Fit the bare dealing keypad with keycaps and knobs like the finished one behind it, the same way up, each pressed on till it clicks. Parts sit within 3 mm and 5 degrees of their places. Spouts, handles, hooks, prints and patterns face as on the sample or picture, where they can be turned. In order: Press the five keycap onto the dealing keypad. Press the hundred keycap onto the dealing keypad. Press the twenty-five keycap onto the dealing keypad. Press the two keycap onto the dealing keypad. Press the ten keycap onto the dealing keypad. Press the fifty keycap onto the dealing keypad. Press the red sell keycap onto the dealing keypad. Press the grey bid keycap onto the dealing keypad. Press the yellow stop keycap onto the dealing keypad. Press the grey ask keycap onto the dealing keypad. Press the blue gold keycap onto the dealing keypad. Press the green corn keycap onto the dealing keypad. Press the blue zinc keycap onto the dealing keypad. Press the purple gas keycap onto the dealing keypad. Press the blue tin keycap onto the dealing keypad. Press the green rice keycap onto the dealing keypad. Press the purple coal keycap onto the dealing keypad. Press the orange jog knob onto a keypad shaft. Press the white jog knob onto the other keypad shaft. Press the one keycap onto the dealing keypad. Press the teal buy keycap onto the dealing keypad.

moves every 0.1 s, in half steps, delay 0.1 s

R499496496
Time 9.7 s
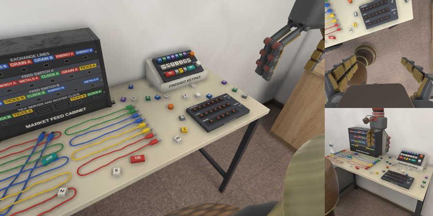C540 R575558358501600500595499530132e533438276

B502497500
B508488500
R500498500 B515476501
B522464501
B527455501
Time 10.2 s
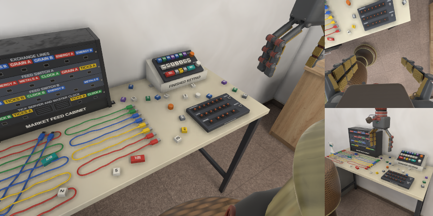C540 R579558363501600500595499530132e537438281

B531450501
B533447501
B532448501
B529452501
B525459501
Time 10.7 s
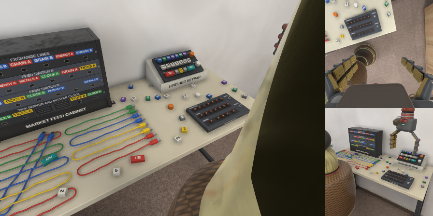C540 R601559388501600500595500530132e556438304

B520469501
B512481501
B505492500
hold
hold
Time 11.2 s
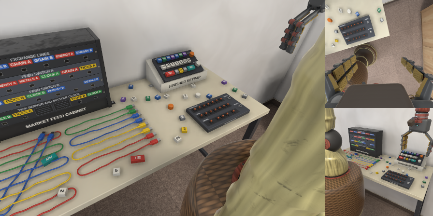C540 R609558398501600499595500531132e567438316

hold
hold
R492494497500496500460
R472488486500492500460
R442494470501486501460
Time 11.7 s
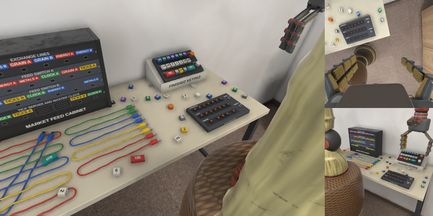C540 R608558398501600500595499532132e567438316

R417506458501478501500
R399520451500472500460
R393528451499470501460
R390536451500470503460
R390538451500470503460
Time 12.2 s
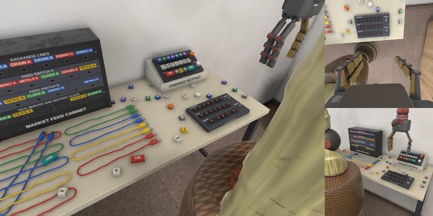C540 R584562387501600500585499553099e559436305

R390540448500470503460
R390540448500470503460
R392542450500468503461
R392544450500468503500
R394544450499470504500
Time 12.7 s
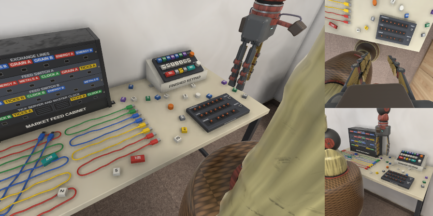C540 R555574374501600500567499575053e555436295

R394546450499470504500
R396546451500470503500
R394548450500470503500
R396550451499470504500
R396550451499470504500
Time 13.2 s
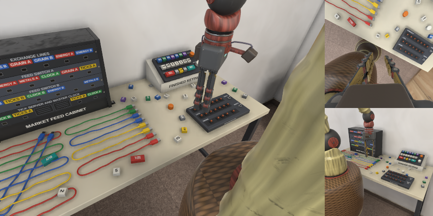C540 R526587361502600501544499590037e553438297

R396550454499470504500
R394552452499470504500
R397554452499470504500
R397556452499472504500
R400558452499472504500
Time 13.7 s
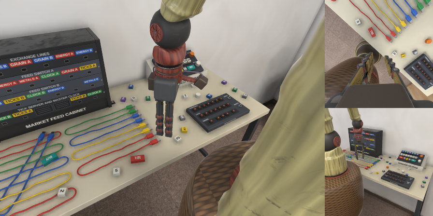C540 R498602349502600501518499598037e539443309

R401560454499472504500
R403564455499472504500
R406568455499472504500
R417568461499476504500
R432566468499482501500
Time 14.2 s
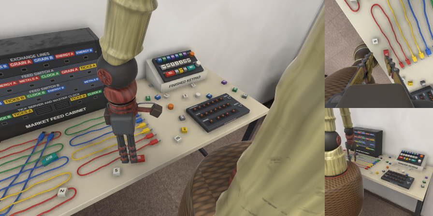C540 R472619337501600500492500600037e513454315

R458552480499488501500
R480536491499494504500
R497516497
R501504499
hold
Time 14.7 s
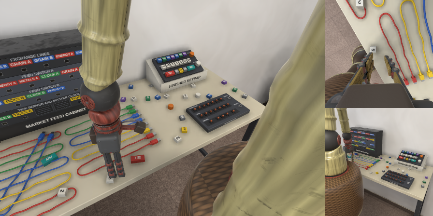C540 R464630333500600500485500599037e500463317

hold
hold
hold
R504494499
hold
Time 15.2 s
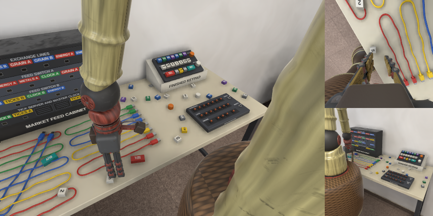C540 R464630333500600500485500599037e500463317

hold
hold
R496492499500496500500
R484486498500490500500
R467484498501482501500
R453488495500476500500
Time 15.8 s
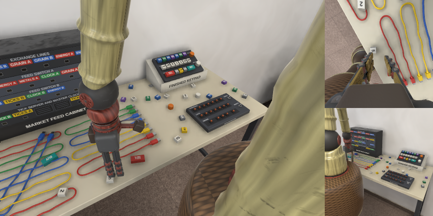C540 R463628333500600500482500598037e500463317

R441492497500470500500
R434496498500466500500
R438498497500468500500
R448502495500472500500
R463506497500480503500
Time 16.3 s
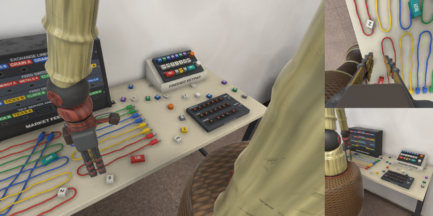C540 R447627333501600500456500590037e493466315

R480508497500488503500
R493504499
hold
hold
hold
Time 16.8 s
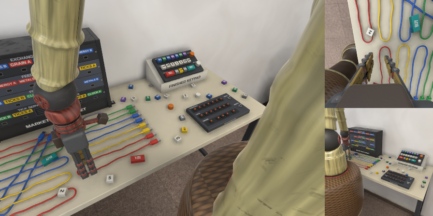C540 R441629332500600500447500585037e489468315

hold
hold
R504496499
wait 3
R509492497500502500500
R516488496500508500500
R527488493500516500500
R537490489500524500500
